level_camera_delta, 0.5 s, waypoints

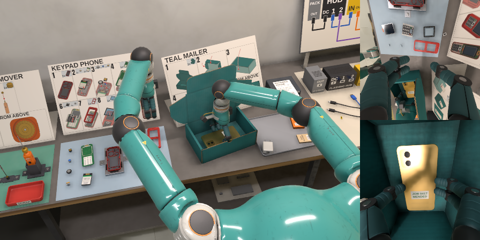R 94 1061 1005, -1 100 -1, -38 0 92, 55, tips 0 -37 137, 12 35 137, -12 35 137. L -172 908 1005, 0 100 -1, -18 1 98, 42, tips 0 30 145, 12 -29 146, -12 -29 146. Base. Camera 1096, -4 69 72, 100 6 0

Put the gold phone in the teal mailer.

R500511499500500500484t500507498i500495499m500495499 L500500499500500500501t500500500i500500500m500500500 B500500500
